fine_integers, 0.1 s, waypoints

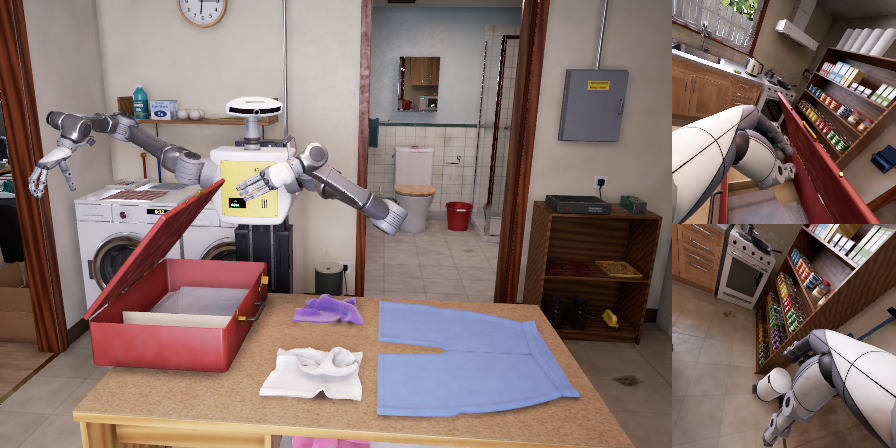R 378 -600 352, 0 0 -100, 87 -50 0, 104, tips 9 -10 133, 25 112 135, 7 113 135, -11 113 131. L 551 92 414, -6 -87 -49, -100 7 -2, 11, tips 16 -37 134, 24 -64 135, 7 -65 135, -11 -66 132. Base. Camera 2043 484 729, -96 -8 -27, -8 100 1
37799,-59980,35243,-27198,-15689,5,10370,876,-997,13307,2488,11225,13492,651,11268,13534,-1138,11308,13135,55095,9183,41430,15021,-16355,8974,1144,1636,-3690,13351,2440,-6411,13487,651,-6498,13515,-1126,-6588,13152,0,0,0

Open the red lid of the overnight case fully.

37804,-59891,35182,-27179,-15677,6,10370,877,-993,13308,2491,11221,13493,655,11266,13535,-1140,11305,13136,54349,6110,37430,14451,-14107,11075,147,1734,-4502,13193,2448,-5983,13343,651,-6115,13422,-1124,-6078,13153,-10,-21,-1
